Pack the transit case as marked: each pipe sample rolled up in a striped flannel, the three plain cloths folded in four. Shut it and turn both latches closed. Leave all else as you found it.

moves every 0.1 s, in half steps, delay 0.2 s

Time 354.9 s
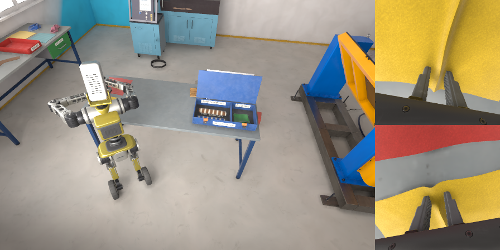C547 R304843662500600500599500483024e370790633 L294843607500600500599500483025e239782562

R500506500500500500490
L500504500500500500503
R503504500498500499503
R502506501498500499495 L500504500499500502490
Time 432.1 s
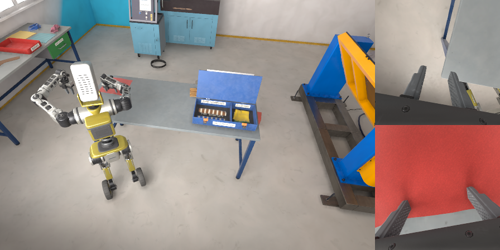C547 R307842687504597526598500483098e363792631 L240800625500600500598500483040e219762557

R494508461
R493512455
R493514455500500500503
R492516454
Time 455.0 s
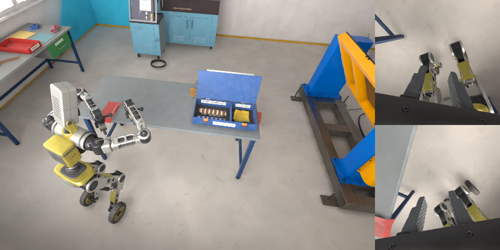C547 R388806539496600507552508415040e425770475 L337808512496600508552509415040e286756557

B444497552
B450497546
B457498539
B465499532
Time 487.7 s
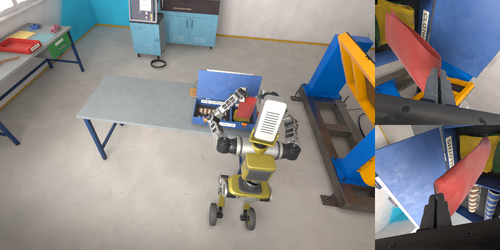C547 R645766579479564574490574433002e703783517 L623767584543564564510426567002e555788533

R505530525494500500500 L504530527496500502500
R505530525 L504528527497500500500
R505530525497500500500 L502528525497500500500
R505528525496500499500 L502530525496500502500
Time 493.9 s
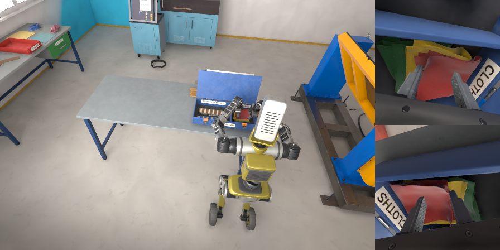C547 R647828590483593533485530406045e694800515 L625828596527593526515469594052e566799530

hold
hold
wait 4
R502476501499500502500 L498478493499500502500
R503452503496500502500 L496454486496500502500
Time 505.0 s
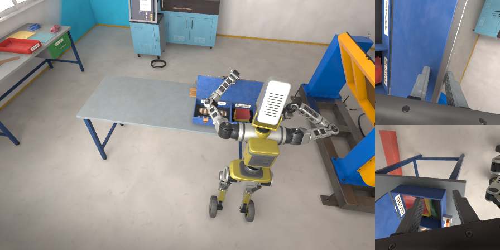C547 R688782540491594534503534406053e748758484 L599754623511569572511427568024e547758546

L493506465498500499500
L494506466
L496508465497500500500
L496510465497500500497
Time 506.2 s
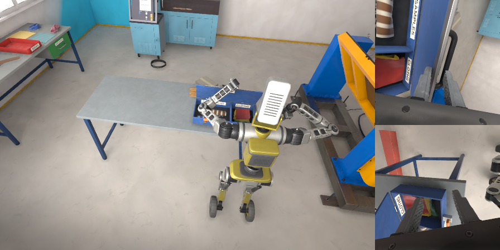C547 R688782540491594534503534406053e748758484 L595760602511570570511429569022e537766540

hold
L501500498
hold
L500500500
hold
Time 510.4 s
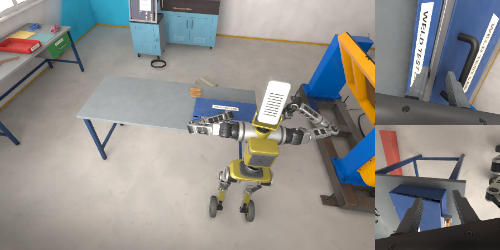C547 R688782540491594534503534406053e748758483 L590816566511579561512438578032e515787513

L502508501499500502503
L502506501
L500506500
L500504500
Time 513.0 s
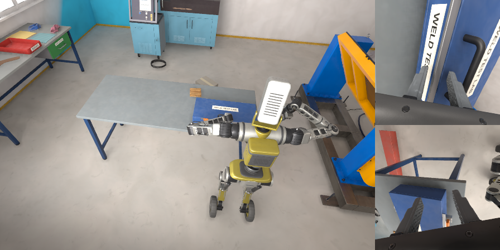C547 R688782540491594534503534406053e748758483 L589821563509579561512439578035e515788511

L544448472472500505497
L561458481466500506500
L569470480466502506500e594494577
L571486481466502506500e585474569
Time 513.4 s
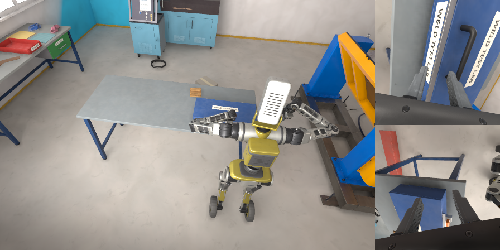C547 R688782540491594534503534406053e748758483 L595808556508588548513452587032e528788525

L570498486466500506500e573464559
L572502490468500504500e569460548
L575504495468500504497e569458542
L578510501468500504497e573454538
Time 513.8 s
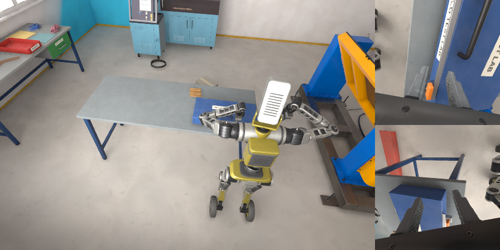C547 R688782540491594534503534406053e748758484 L611806552504597523516476596032e545781538

L576512504471500504500e567450533
L547506503482500503500e540466518
hold
L500500500
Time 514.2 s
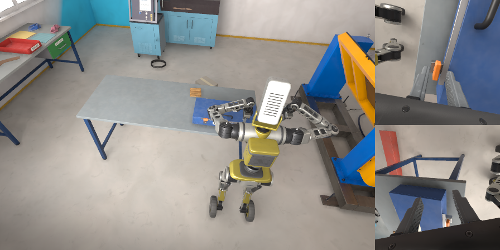C547 R688782540491594534503534406053e748758484 L627808552499600501516499599029e559771545

hold
hold
hold
L503514500
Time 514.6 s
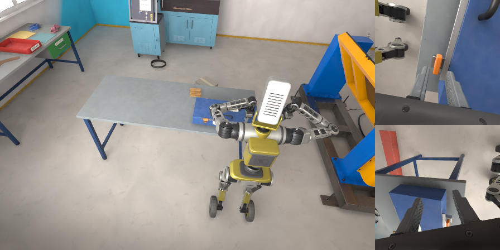C547 R688782540491594534503534406053e748758483 L628808552500600500516500599029e559771545

L507528498
L507532498
L504532498500498497500
L501532498
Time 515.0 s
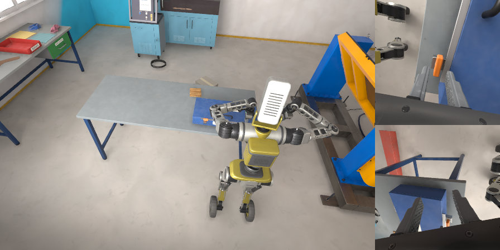C547 R688782540491594534503534406053e748758483 L629813552500600500516500599029e559774544

L500530500
L500518500
L500506500
hold
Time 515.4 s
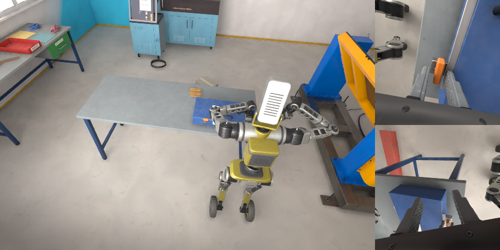C547 R688782540491594534503534406053e748758483 L629819552501600500515500599029e558777543

hold
L500500500500500500471
hold
hold
hold
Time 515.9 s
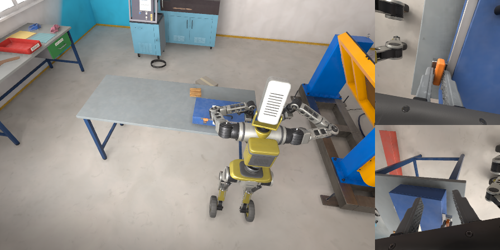C547 R688782540491594534503534406053e748758483 L629819552501600500515500599011e558777543

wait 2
L500500500500504500500
L500500500500508500500
L500500500500512500500
L500500500500514500500
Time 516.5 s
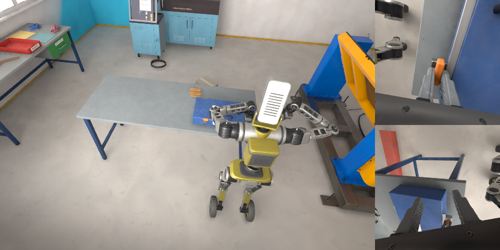C547 R688782540491594534503534406053e748758483 L629819552501600500518500598012e558776543

L500500500500514500500
L500500500500516500500
L500500500500516500500
L500500500500516500500
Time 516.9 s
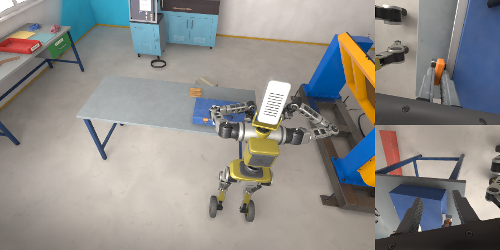C547 R688782540491594534503534406053e748758483 L629819552501600500529500596012e558776543

hold
hold
L500500500500510500500
L500500500500520500500
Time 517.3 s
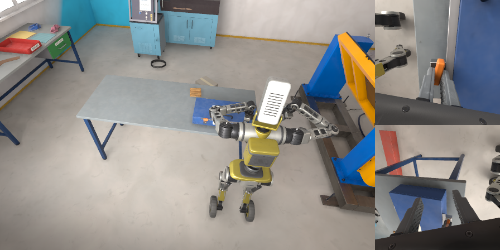C547 R688782540491594534503534406053e748758483 L629819552501600500536500593012e558775543

L500500500500524500500
L502500501500528500500
L502500501502530501500
L502500501502532501500
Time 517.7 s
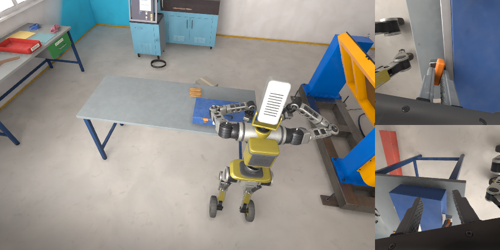C547 R688782540491594534503534406053e748758483 L629819552501600500552500586012e558775543

L502500501502532501500
L502500501502532501500
L502500501502534501500
L502500501503534500500
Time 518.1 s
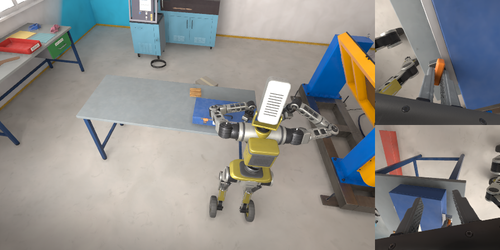C547 R688782540491594534503534406053e748758483 L629819552500600499571500571012e558773544

L502500501501532498500
L503500503501532498500
L503500503501532498500
L503500503501532498500
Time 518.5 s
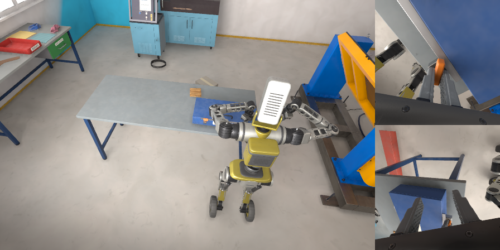C547 R688782540491594534503534406053e748758483 L629819551500600499586500550012e557772544

L503500503501534498500
L503500503501534498500
L503500503501532498500
L503500503501532498500
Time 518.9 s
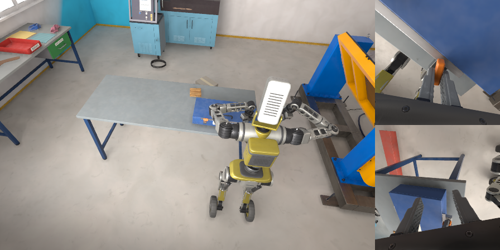C547 R688782540491594534503534406053e748758483 L629819551500600499596500527012e557771545

L503500503501530498500
L505500504501526498500
L505500504501522498500
L505500504501518498500
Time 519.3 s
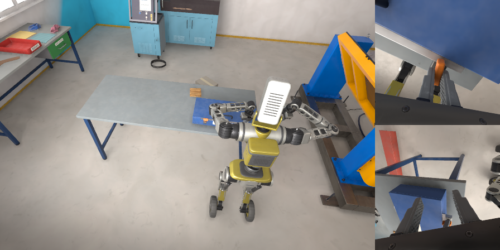C547 R688782540491594534503534406053e748758483 L629819551500600499600500505012e557770545

L505500504501512498500
L505500504501506498500
L505500504501504498500
L505500504501504498500
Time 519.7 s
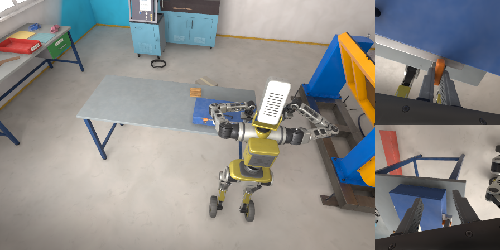C547 R688782540491594534503534406053e748758483 L628819551500600499600500495012e557769545

L505500504501504498500
L505500504501504498500
L505500504501506498500
L505500504501508498500
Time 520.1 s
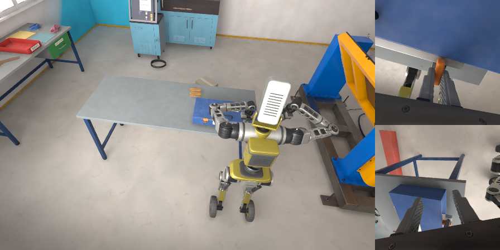C547 R688782539491594534503534406053e748758483 L628819551500600499600500491012e557769545

L505500504501508498500
L505500504501508498500
hold
hold
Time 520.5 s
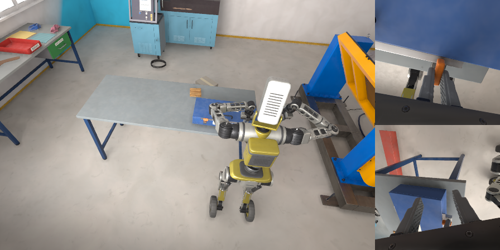C547 R688782539491594534503534406053e748758483 L628819551500600499599500485012e557769545

L502500501500500500500
hold
hold
hold
L500500500
hold
hold
hold
L500500500500500500516
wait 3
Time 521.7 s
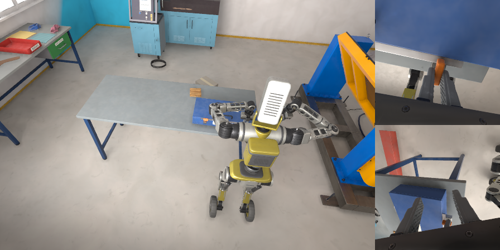C547 R688782540491594534503534406053e748758483 L628819551500600499599500485027e557769545

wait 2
L503464503501504498500
L499432504504508498500
L469434508503518500500
L434454513500528500500
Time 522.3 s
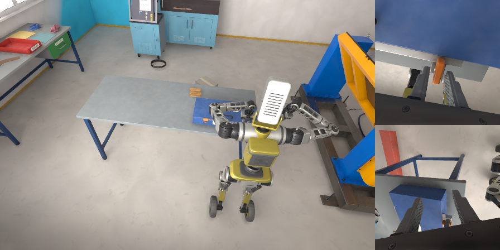C547 R688782540491594534503534406053e748758483 L629813552501600500598499483028e557765546

L423474514500534500500
L427488512499534502500
L434496510499534502500
L440500509500534500500
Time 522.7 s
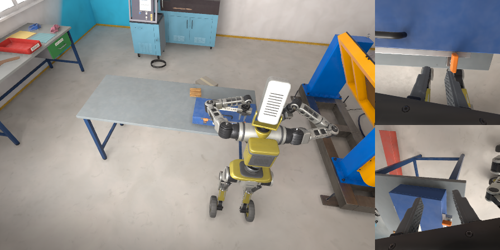C547 R688782540491594534503534406053e748758483 L615804554501600501592500462028e543761544

L443502509500532500500
L445500509500532500500
L448500509500534500500
L451500508499534502500
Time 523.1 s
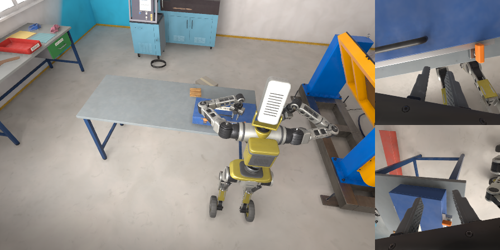C547 R688782540491594534503534406053e748758483 L602804556501600501580500440028e531760538

L451500508500534503500
L451500508502532501500
L451502508500532500500
L451502508500534500500
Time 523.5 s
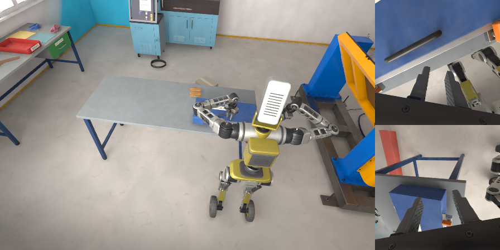C547 R688782540491594534503534406053e748758483 L591804558500600501561501421028e522759533

L448500509500534500500
L447500507500534500500
L445500509500532500500
L444500510500532500500
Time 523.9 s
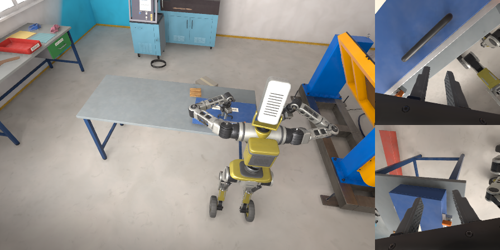C547 R688782540491594534503534406053e748758483 L579804560501600501539500408028e514758526

L441500511500534500500
L438502511502534501500
L433506511502534501500
L428510510499534502500
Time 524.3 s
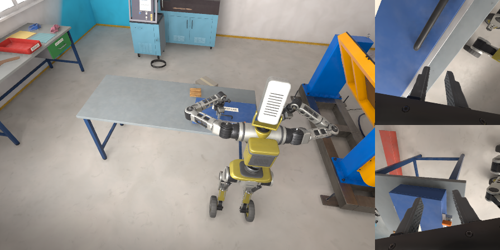C547 R688782540491594534503534406053e748758483 L567804562501600501515500401028e507757519

L424516512499532502500
L427520512500530500500
L454512508502520501500
L485504503
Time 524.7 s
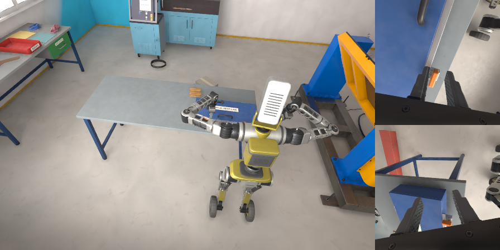C547 R688782540491594534503534406053e748758483 L551807565501600500490500401028e501756510

hold
hold
L496512499
L493526499497500500500
